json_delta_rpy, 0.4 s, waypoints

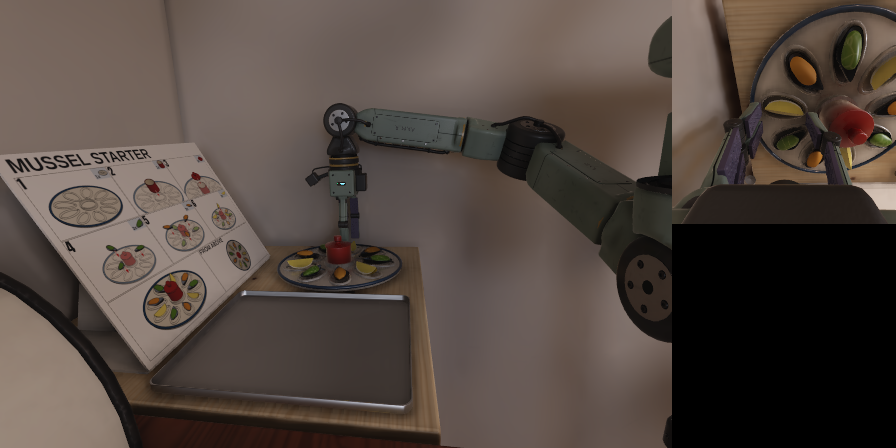R 654 -373 48, 0 0 -100, 2 100 0, 57. Base. Camera 527 411 270, 18 -95 -24, -98 -18 -5

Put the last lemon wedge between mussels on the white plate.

{"arm": {"position": {"x": 4.3, "y": 9.9, "z": 76.5}, "rotation": {"roll": 0.0, "pitch": -0.1, "yaw": 0.0}, "grip": 0.82}, "base": {"forward": 0.0, "left": -0.1, "turn_left": 0.0}}
